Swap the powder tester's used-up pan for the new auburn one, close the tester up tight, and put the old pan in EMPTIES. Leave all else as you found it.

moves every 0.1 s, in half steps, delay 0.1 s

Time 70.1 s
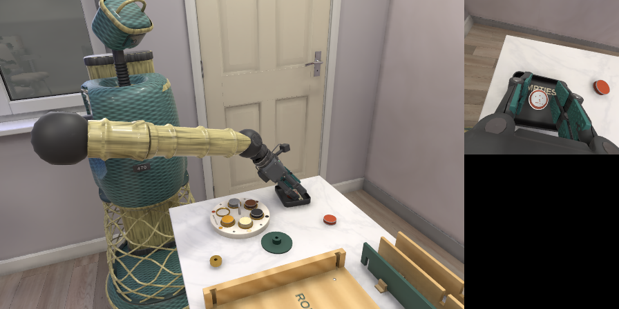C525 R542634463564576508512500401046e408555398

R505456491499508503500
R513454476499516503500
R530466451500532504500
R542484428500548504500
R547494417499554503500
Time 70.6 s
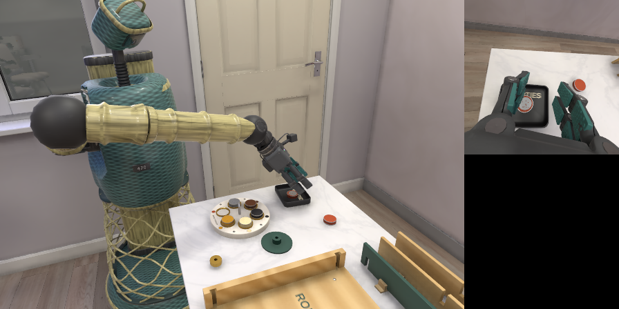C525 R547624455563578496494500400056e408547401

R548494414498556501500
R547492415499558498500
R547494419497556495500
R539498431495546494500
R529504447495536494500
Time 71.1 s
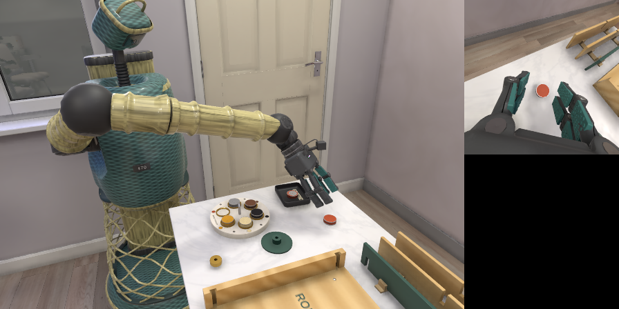C525 R559623432553577466446500416056e419544410

R517510470496522495500
R505516487
R501514497
R500508500500502500500
R500504500
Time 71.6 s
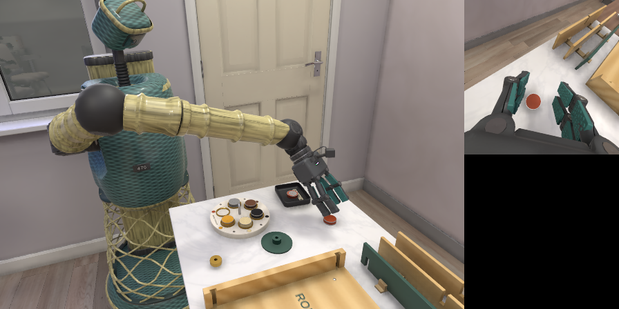C525 R562625427550576458435500424056e425545414

hold
hold
hold
R502508504
R503518505499498498492
R503528505
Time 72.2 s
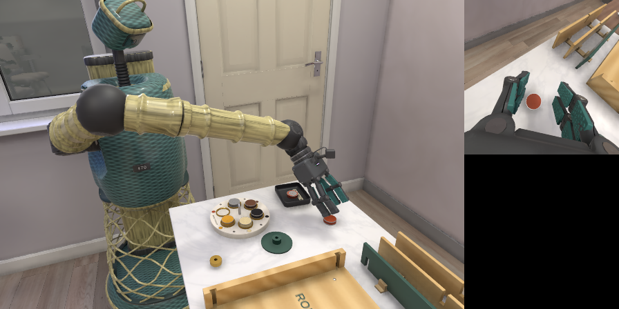C525 R562626427550576457435500424056e425546414

R502534504
R502532504
R499524503
R498512501
hold
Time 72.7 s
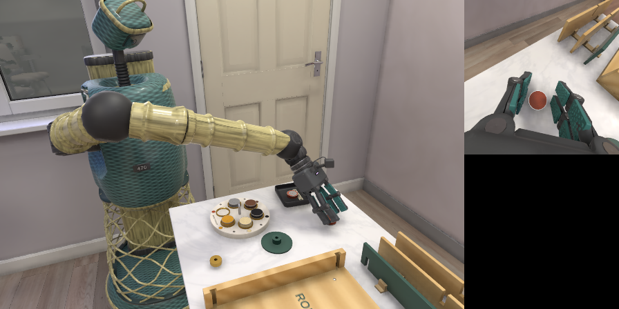C525 R563634428551575458436500423048e427550414

hold
R500500500500500500478
hold
hold
hold
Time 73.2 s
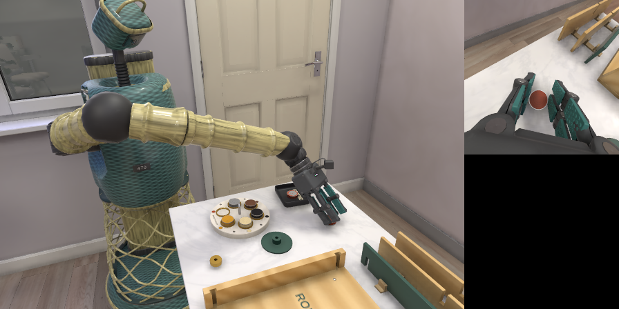C525 R563635428551575458436500423035e427550413

hold
hold
R500482500
R500462500
R496440502
R488428503500502500500
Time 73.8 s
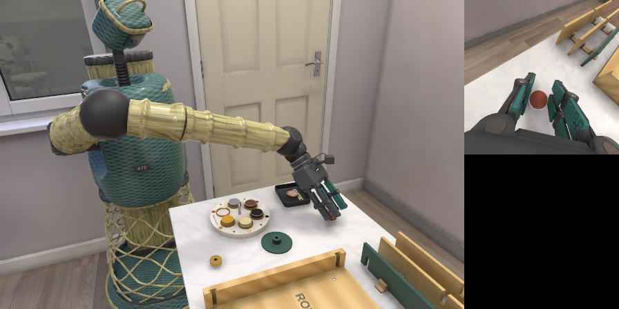C525 R563629428551575458436500424034e426548414

R469432505501508502500
R451446507501514502500
R425468510501520502500e461448500
R402486512503524503500e454448497
R390496515503528503500e452454496
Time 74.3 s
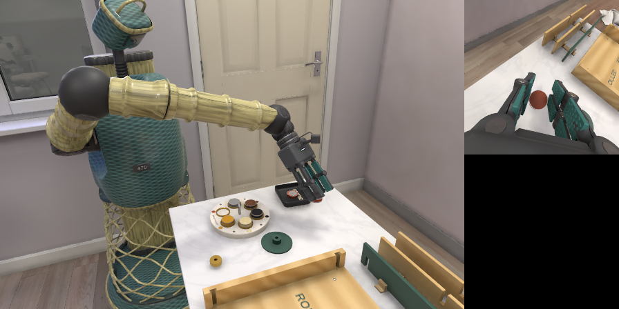C525 R549615430545576452427500432034e418536414

R386500515502530504500e454458497
R384502516500530504500
R384500516499530503500
R386502515501530502500
R386502515501530502500
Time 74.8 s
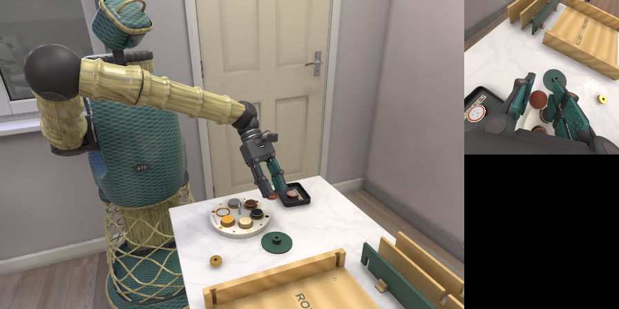C525 R518615434531576443412501453034e405524413

R384502516499532503500
R387502517498530501500
R401508515498526501500
R419518511498522501500
R450534506498516501500
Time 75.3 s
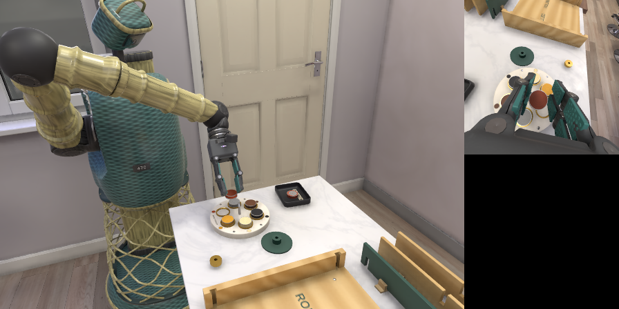C525 R489616439516576436403501476034e394516414

R475546503
R490546502499504503500
R498536501
R501522502
R500512500
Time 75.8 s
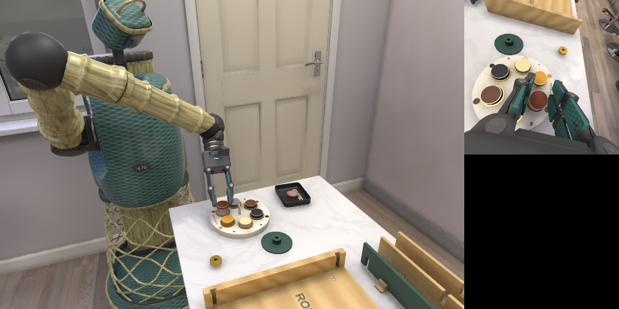C525 R484626439512575435402500482034e398518414

hold
hold
R501500502
hold
hold
R500504500
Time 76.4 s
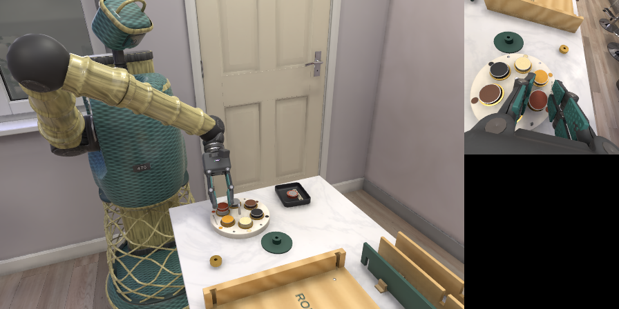C525 R484627439512575435402500482034e399519413

R500510500
R500512500
R500510500
R500508500
R500508500
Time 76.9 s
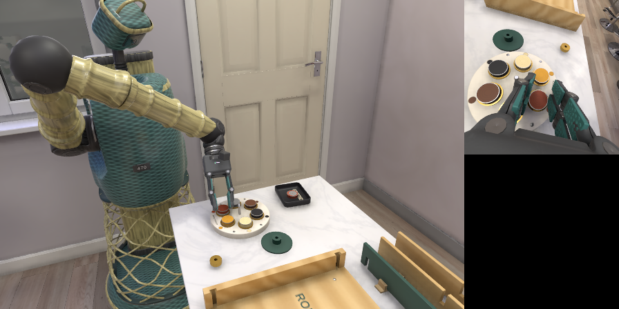C525 R484629439512575435402500482034e400520413

R500508500
hold
hold
hold
R500504500502500499511
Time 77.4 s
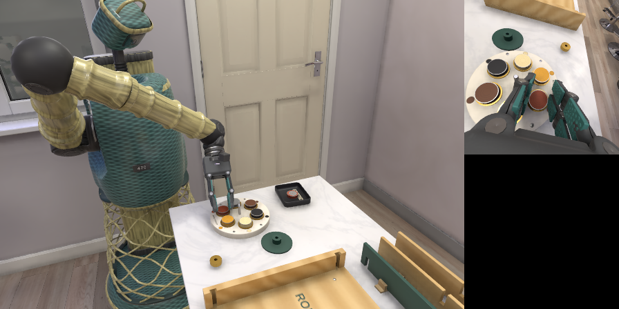C525 R484630439512575435402500482034e400520413

hold
hold
hold
hold
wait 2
R500482500
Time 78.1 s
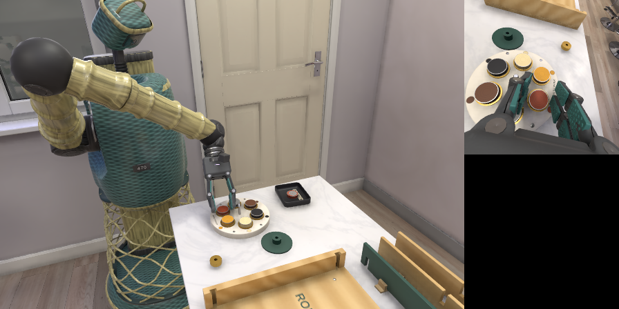C525 R484631439512575435402500482046e400521413

R500464500
R503444497500496500500
R512436492501492502504
R530446475503480503500
R552464456506466504500
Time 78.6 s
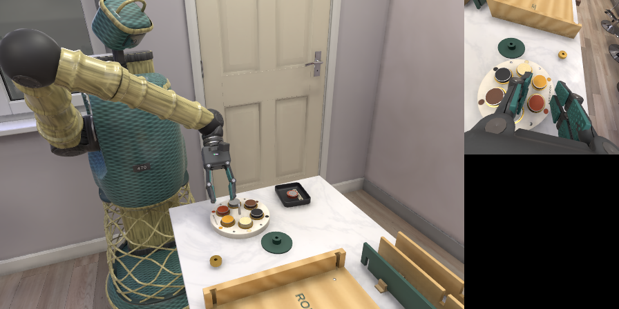C525 R485620438514575436402500479046e394516414

R569484440506454504500
R582496434505444502500
R586500429502440499500
R586502428500440496500
R583504431497442495500
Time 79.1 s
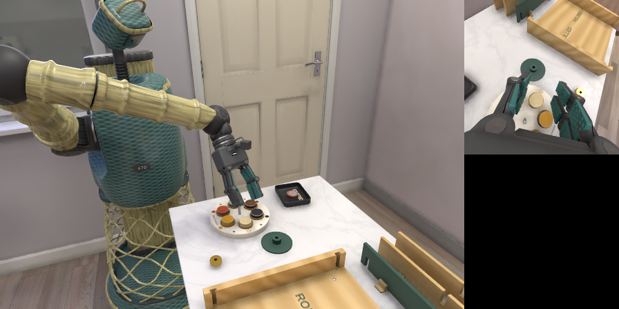C525 R504615423536579450420499440050e383524403

R575510437497448495500
R555526457497462495500
R532540474497478495500e498552472
R515540489498488496500
R505532496
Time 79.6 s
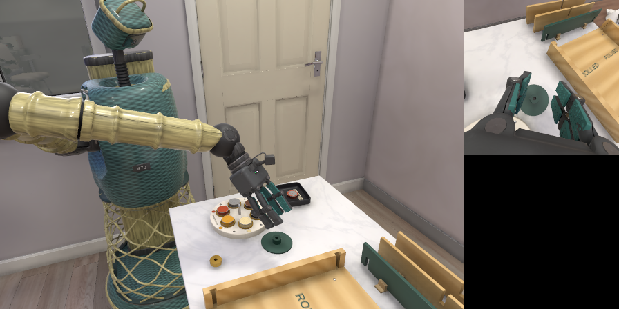C525 R521620409555577467449499414050e380538393

R501520502
R499512503
R500506500
hold
hold
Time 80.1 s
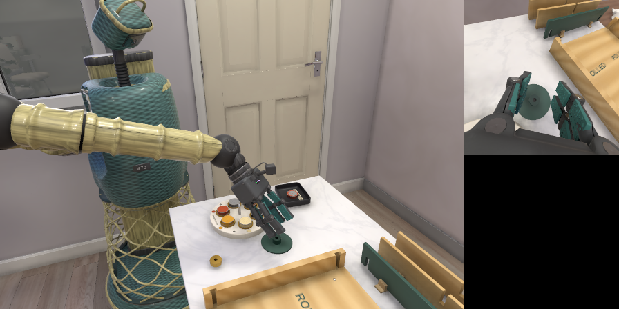C525 R521625408556576468451500413050e380542392

hold
R502508504
R504518505500500500490
R504530505
R502534504500502500500
R501530502
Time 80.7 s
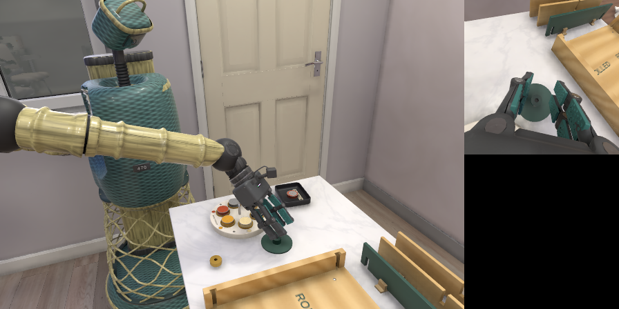C525 R522629409556576468451500413039e382544391

R501524502
hold
R500504500
hold
R500500500500500500473
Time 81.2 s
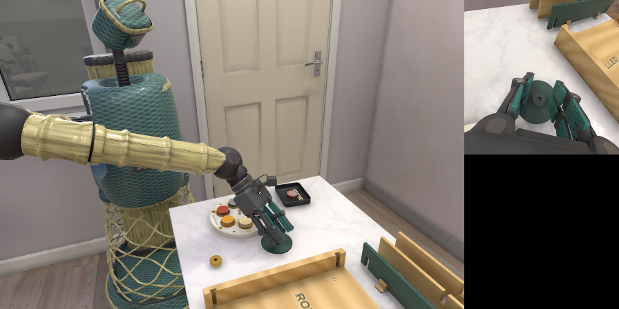C525 R522634409556576468450500413040e384547391

hold
hold
hold
hold
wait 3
R500484500
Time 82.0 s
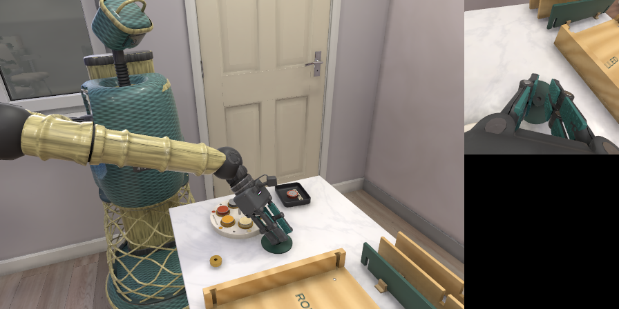C525 R522634409556576468450500413023e384547391

R501464502
R497444503
R493432508500498500500
R482434519
R470446536500498500500
